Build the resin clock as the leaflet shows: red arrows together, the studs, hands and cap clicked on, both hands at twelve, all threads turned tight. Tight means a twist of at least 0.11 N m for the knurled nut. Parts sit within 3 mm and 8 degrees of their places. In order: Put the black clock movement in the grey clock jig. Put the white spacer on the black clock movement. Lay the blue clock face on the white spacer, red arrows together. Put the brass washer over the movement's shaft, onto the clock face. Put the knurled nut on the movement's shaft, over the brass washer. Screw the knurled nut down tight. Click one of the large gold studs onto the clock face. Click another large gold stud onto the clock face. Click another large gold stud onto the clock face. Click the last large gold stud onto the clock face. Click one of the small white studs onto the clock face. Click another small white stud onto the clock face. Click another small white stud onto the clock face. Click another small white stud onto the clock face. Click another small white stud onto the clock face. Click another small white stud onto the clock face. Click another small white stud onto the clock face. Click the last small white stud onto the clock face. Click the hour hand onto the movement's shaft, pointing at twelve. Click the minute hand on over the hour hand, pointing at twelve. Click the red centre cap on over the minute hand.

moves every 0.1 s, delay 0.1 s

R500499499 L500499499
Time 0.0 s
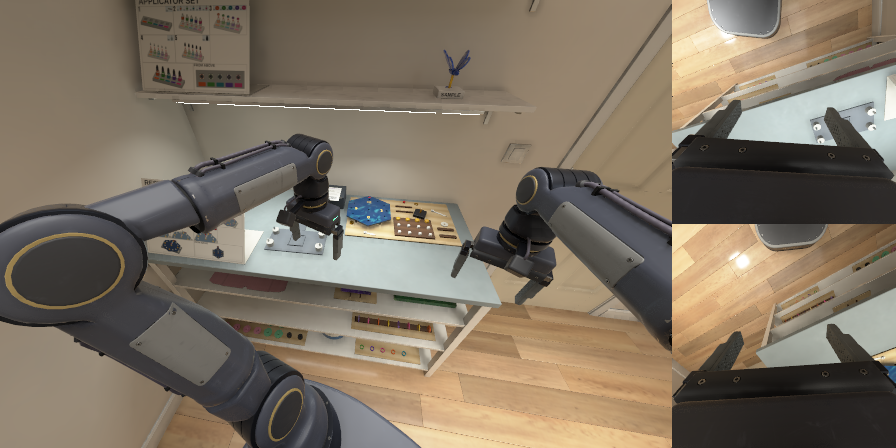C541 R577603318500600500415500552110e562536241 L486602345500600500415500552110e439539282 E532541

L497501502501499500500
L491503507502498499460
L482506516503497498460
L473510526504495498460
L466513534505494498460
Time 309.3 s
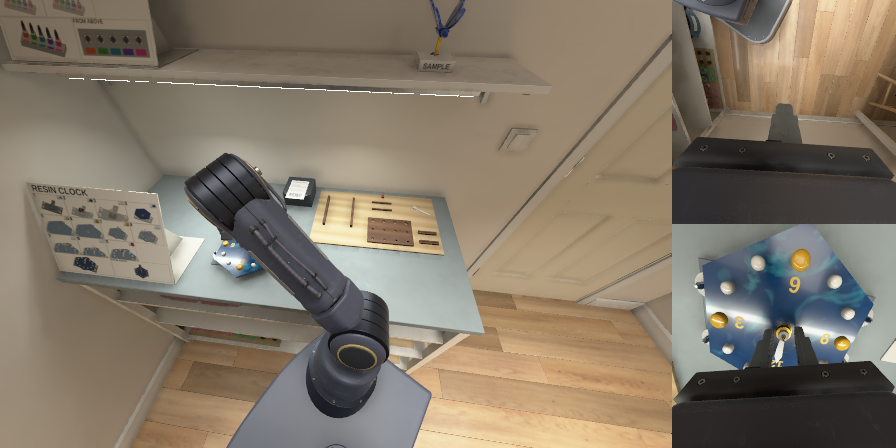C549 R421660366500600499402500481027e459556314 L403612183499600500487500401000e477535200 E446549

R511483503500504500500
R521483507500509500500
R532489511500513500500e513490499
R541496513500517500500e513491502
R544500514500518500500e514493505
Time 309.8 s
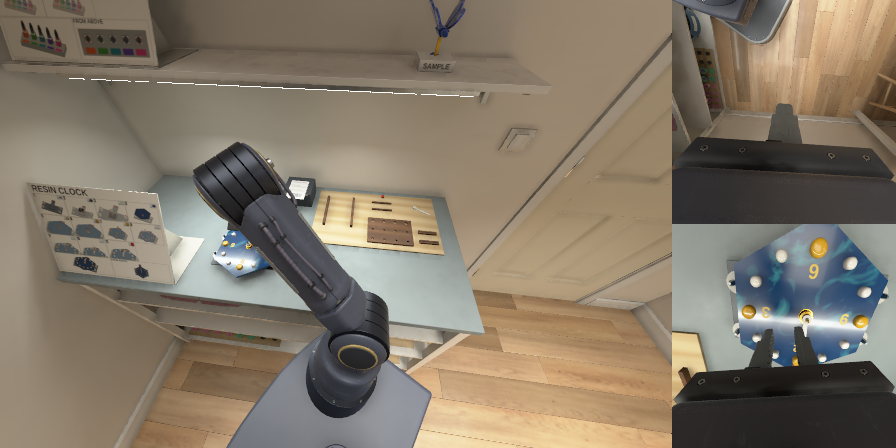C549 R432653370500600499400500495027e464551313 L403612183499600500487500401000e477535200 E446549

R546501515500519500500e514494507
R547502515500519500500
R546501515500519500500
R547501516500520500500
R545501515500519500500
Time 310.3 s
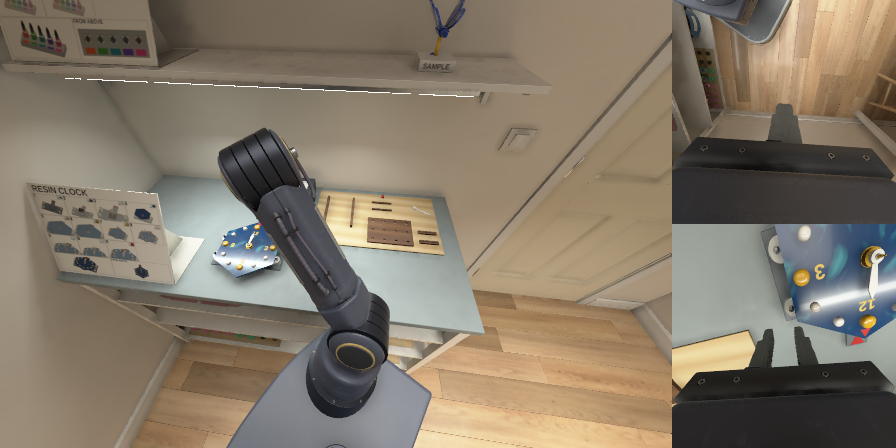C549 R456654378499600499405499531027e472548317 L403612183499600500487500401000e477535200 E446549

R547501515500519499500
R546501514500519499500
R546501515500519500500
R545501515501519500500
R547501515501519500500
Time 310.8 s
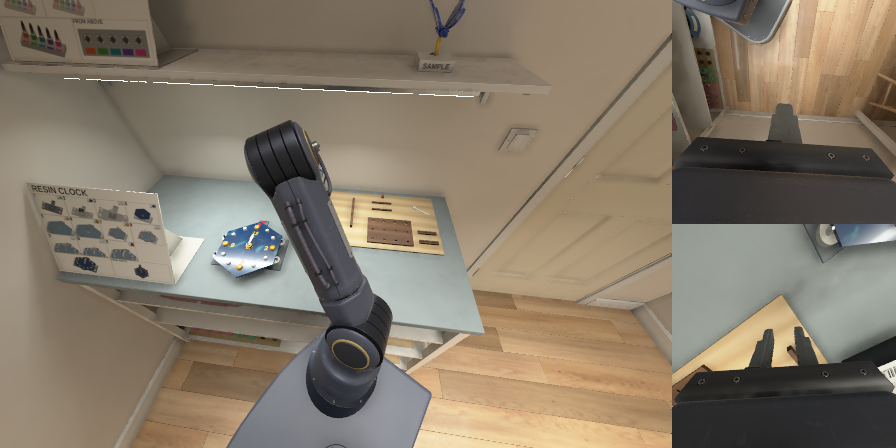C549 R483655387499600500424500565027e480548326 L403612183499600500487500401000e477535200 E446549

R546501515500519500500
R546501515500519500500e507509518
R545501514500519500500e507511518
R546501515500519500500
R547501515500519499500
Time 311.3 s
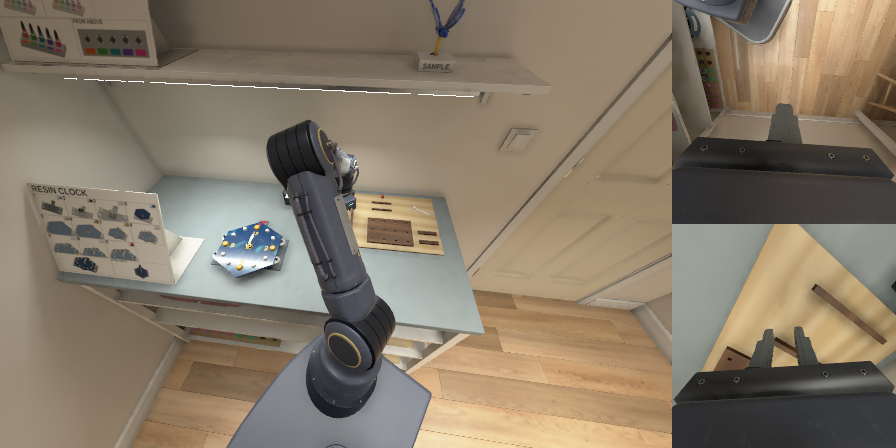C549 R508656396499600500452500588027e486553336 L403612183499600501487500401000e477535200 E446549

R546501515500519499500
R546501515500520500500
R546501515500519500500
R547501514500519500500
R545501514501519500500
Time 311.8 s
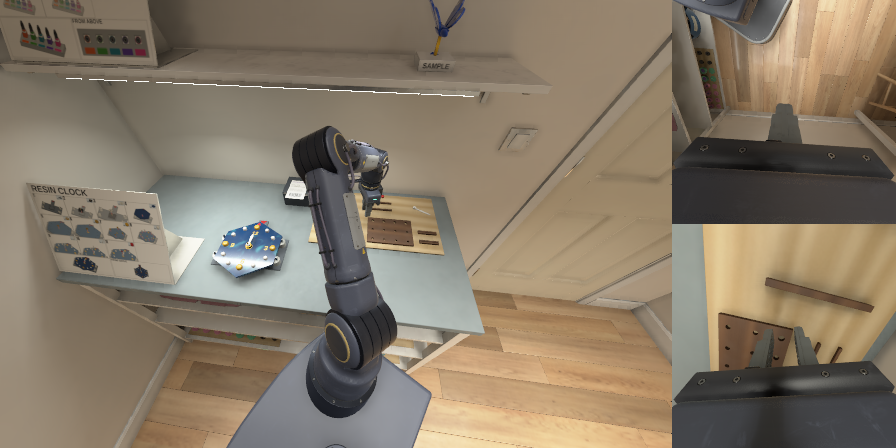C549 R532657404499600499486501599027e494562347 L403612183499600500487500401000e477535200 E446549

R546501514501520500500
R546501515500519499500
R545501515500519499500
R545501515501519500500
R546501514501519500500
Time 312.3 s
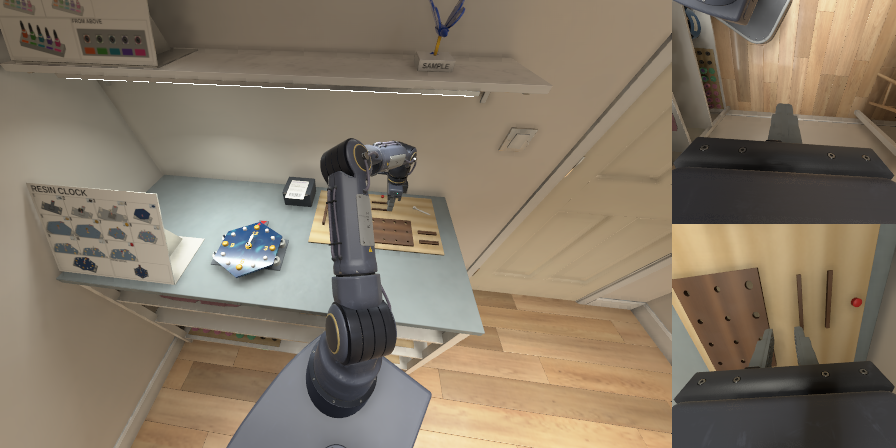C549 R554658412500600499518501598027e504572356 L403612183499600500487500401000e477535200 E446549

R545501514500519500500
R545501514500519500500
R543500513501518500500
R537500511501515499500
R524500508501510499500
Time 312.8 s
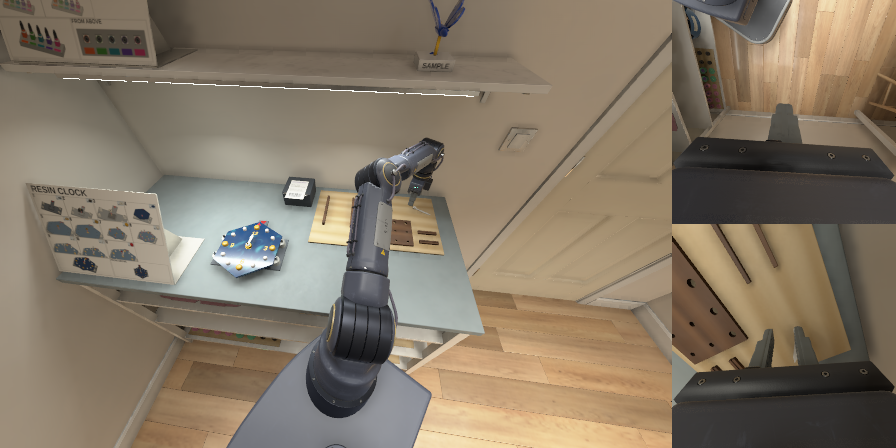C549 R577659420499600499551501586027e524588362 L402612183499600500487500401000e476535200 E446549

R512500504501505500500
hold
R501498499500501500500
hold
R500499499
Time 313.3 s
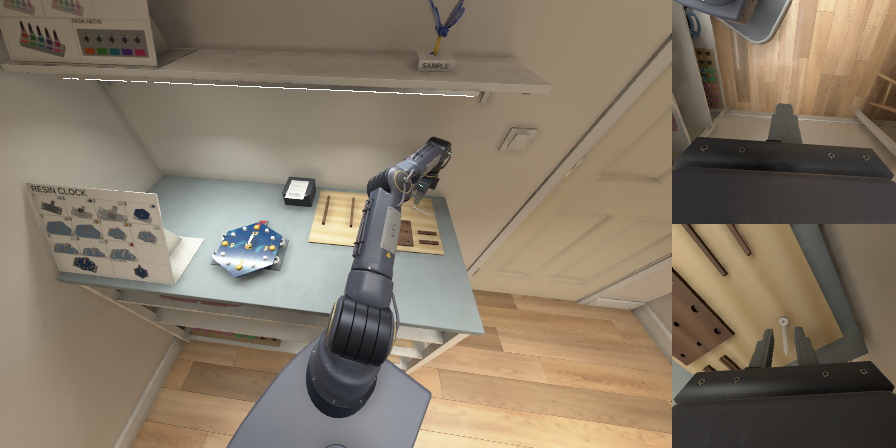C549 R583659422500600499557501582027e533593362 L402612183499600500487500401000e476535200 E446549

R499501499
R499506500501500500500
R499512500501501500500
R498516500
R498518499500501499500
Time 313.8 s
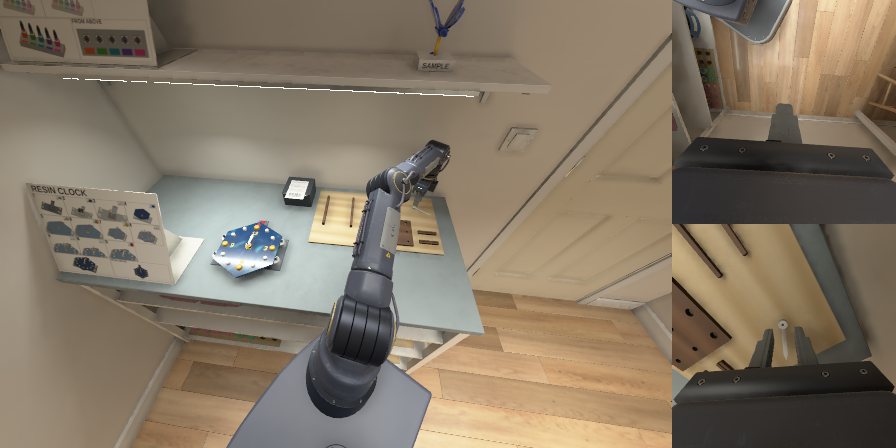C549 R582663422499600500558500582027e532594363 L402612183499600500487500401000e476535200 E446549

R500516499e495510503
R500512499
R500507499
hold
hold
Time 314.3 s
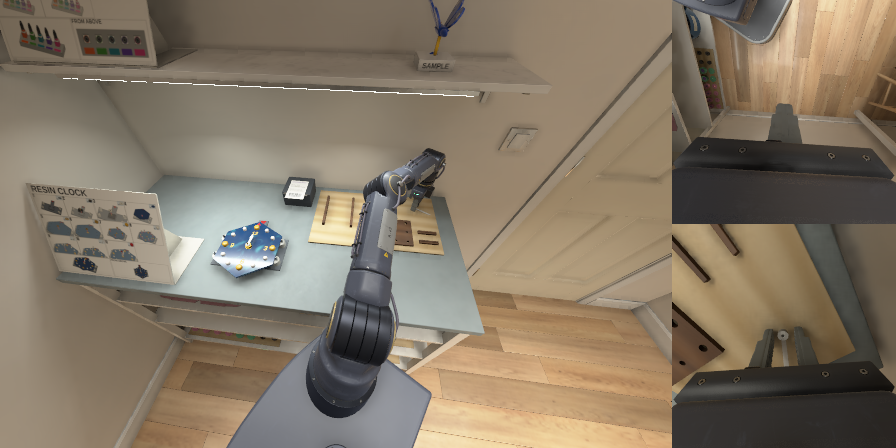C549 R582669422500600500558500581027e531598364 L402612183499600500487500401000e476535200 E446549

R500499499500501500474
hold
hold
hold
hold
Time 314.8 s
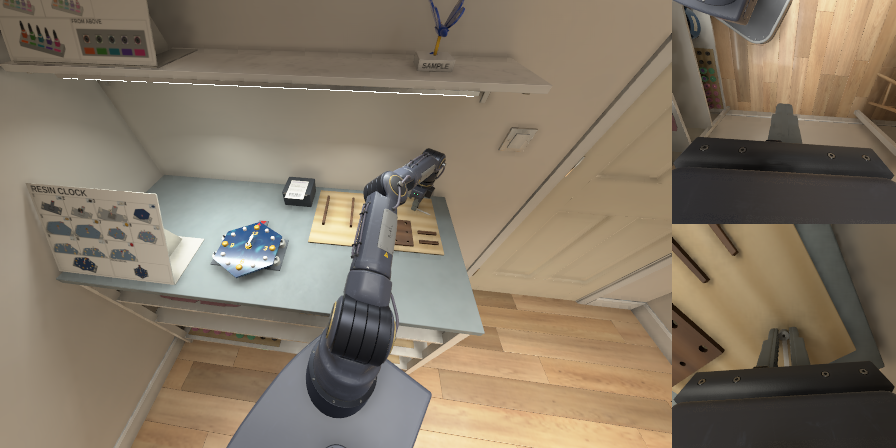C549 R582670422500600500559500581014e531598364 L402612183499600500487500401000e476535200 E446549

hold
hold
hold
hold
R499499499
R498499499
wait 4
R500493499
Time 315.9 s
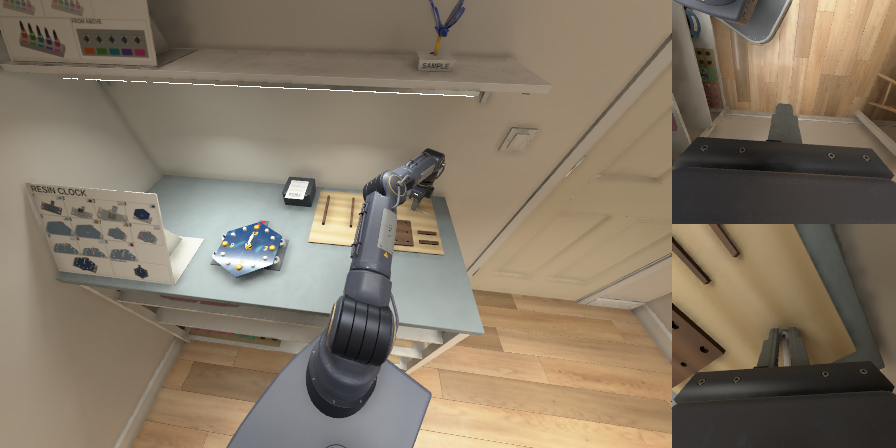C549 R582670422500600500559500581013e530598364 L402612183499600500487500401000e476535200 E446549

R498486498501499500500
R490479495501496500500
R480477492500493500500
R467482488499488500500
R456490484499483500500
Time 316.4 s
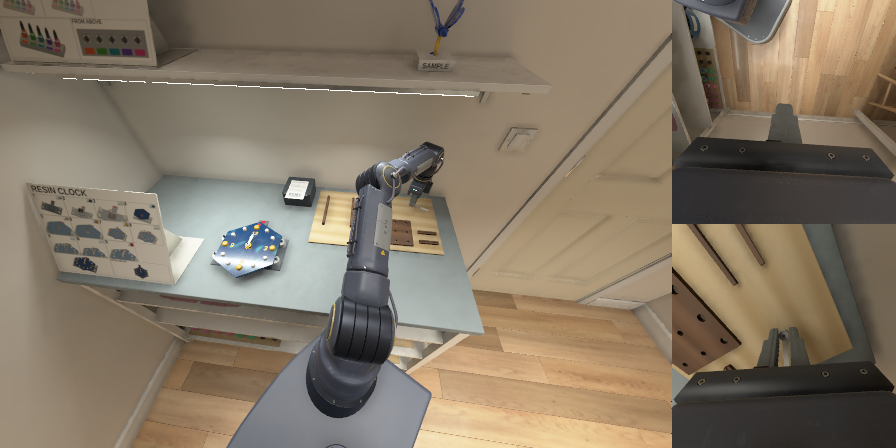C549 R576661420500600501552499585013e525591363 L402612183499600500487500401000e476535200 E446549

R450494482500481500500
R448495481500481500500e457469486
R449495481499481500500
R448495482499481500500
R449495482500481500500
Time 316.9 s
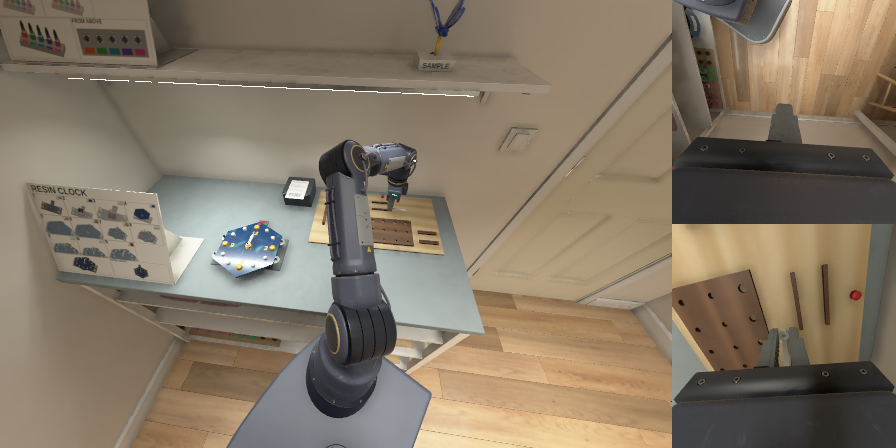C549 R549659411500600501520499598013e503573357 L403612183499600500487500401000e477535200 E446549

R448495481500480500500
R450495481500481500500
R448495482500481500500
R449496482499481500500e478483476
R449496482499481500500e479485476
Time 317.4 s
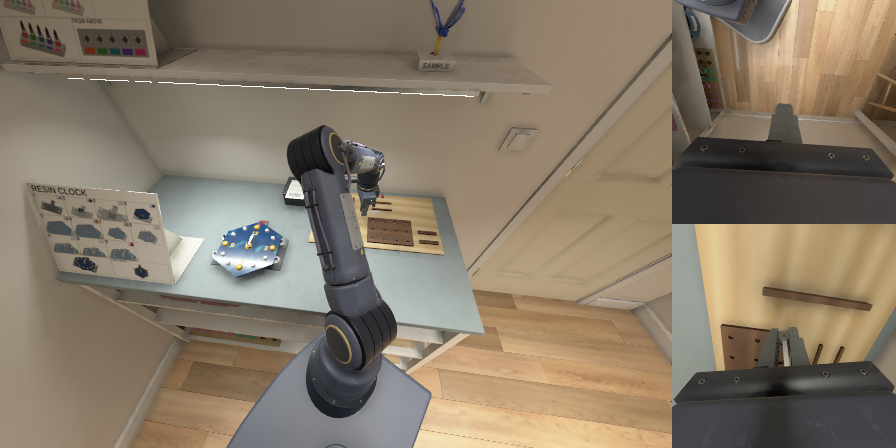C549 R519657401500600501480499598013e487557341 L403612183499600500487500401000e477535200 E446549

R449495482500481500500e482485476
R450495482500481500500e484486476
R450496482500481500500
R449496482500481500500
R450495482500481500500
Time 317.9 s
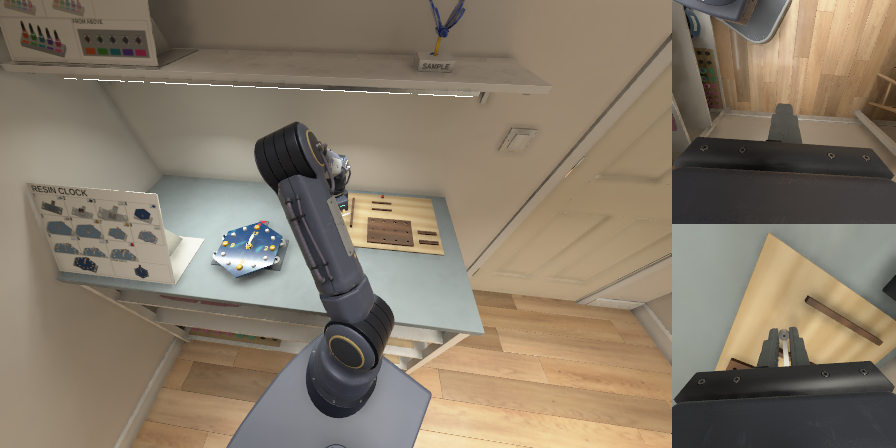C549 R494655392500600501450499587013e480552330 L403612183499600500487500401000e477535200 E446549

R449495481499481500500
R450496482499482500500
R448496482500481501500
R450496482500481501500
R449496481500480500500
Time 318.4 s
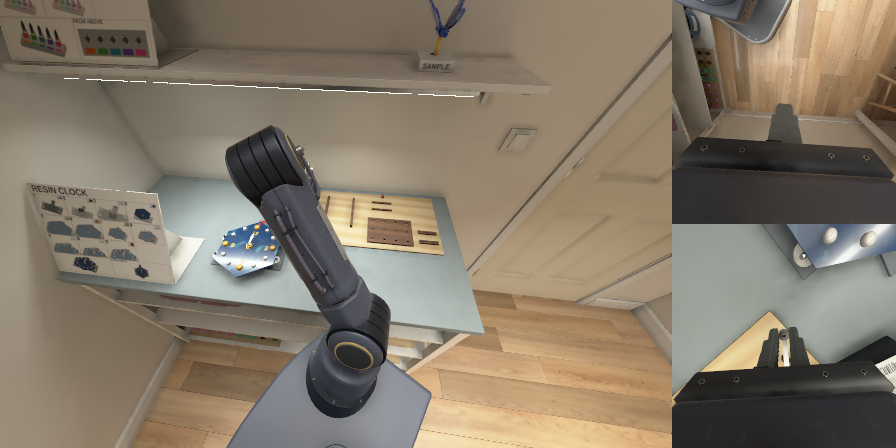C549 R467653383500600501423499564013e474548320 L403612183499600500487500401000e477535200 E446549

R449496482500480500500e483503484
R449495482500481500500
R449495482500481501500
R451496482500481501500
R451497483500481500500
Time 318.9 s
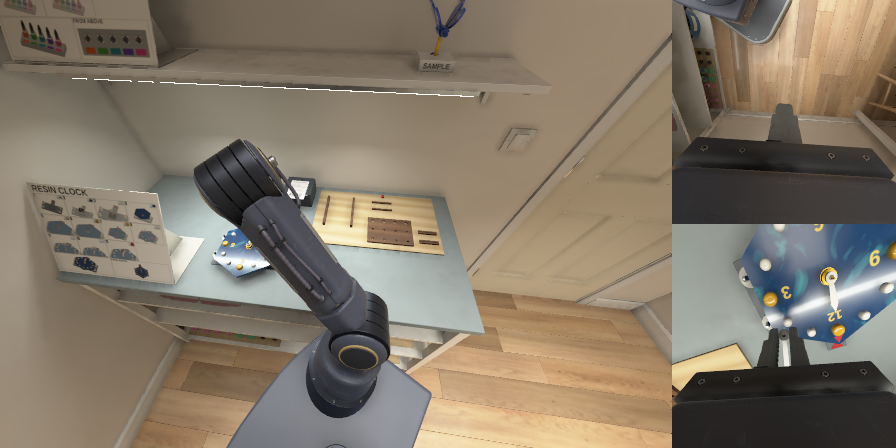C549 R440651373500600501406499533013e466549312 L403612183499600500487500401000e477535200 E446549

R454499484500483500500
R467502488500488501500
R481504492500492501500
R492503497
R498502499500499500500
